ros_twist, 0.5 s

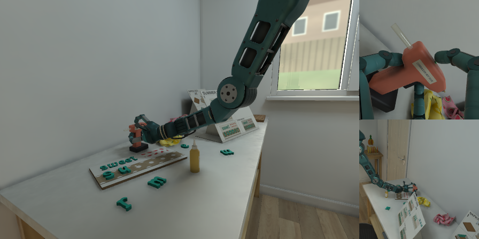R 675 86 101, 99 10 0, 9 -88 47, 55, tips 0 -33 143, 31 18 147, -33 19 148. Base. Camera -29 463 287, 72 -67 -19, -68 -73 -3

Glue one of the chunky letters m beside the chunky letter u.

twist: {linear: {x: 0.000, y: 0.000, z: 0.000}, angular: {x: 0.00, y: 0.00, z: 0.00}}
gripper: {position: 0.068}
thumb: {thumb_x: 0.000, thumb_y: -0.018, thumb_z: 0.012}
index: {index_x: 0.010, index_y: 0.005, index_z: 0.002}
middle: {middle_x: -0.009, middle_y: 0.005, middle_z: 0.001}
cmd_vel: {linear: {x: 0.000, y: 0.000}, angular: {z: 0.000}}
